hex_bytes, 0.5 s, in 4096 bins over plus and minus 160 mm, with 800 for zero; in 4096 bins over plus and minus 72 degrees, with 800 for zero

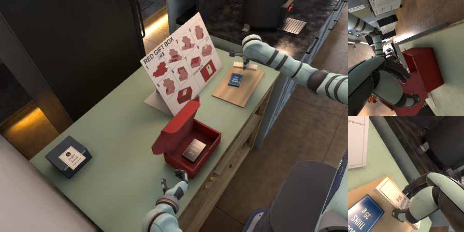R 287 782 922, -1 100 0, 29 0 96, 30, tips 13 17 104, 17 60 105, 3 60 105. L -65 739 335, -41 48 77, -89 -1 -46, 35, tips 12 -16 104, 18 -63 105, 3 -63 106. Base. Camera 853, -6 78 62, 100 7 0

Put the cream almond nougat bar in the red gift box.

8E21E26D9800805574CDF800800800800800800800800800800800800800800800911800800800800800800800800800800800800
